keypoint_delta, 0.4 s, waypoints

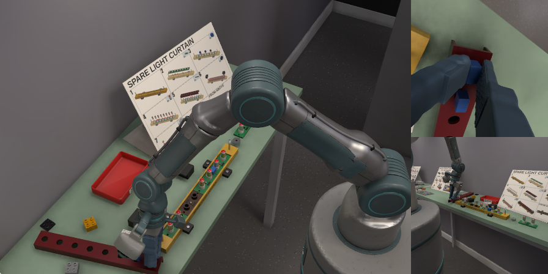R -147 1233 752, -6 95 -29, -23 -30 -93, 12. Base. Camera 1276, 0 71 70, 100 0 0

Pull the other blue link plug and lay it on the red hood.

R501501500502505515496496487 B500500500
